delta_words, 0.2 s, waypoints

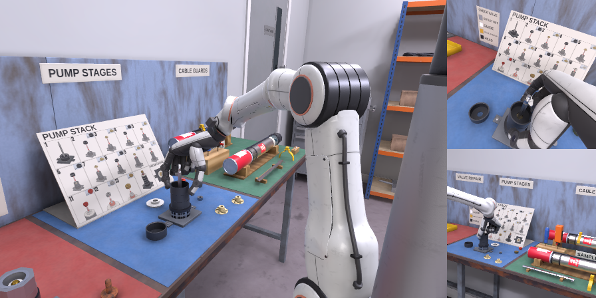R -126 376 802, -16 94 -32, -89 1 46, 44, tips 22 21 173, 22 110 174, 9 63 97, -14 59 86, -31 58 77. Camera 1281, 1 30 96, 100 -3 0

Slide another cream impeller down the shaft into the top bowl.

R right 1 up 2 close 1t499500500i500501500m500499507r500497505l501498505
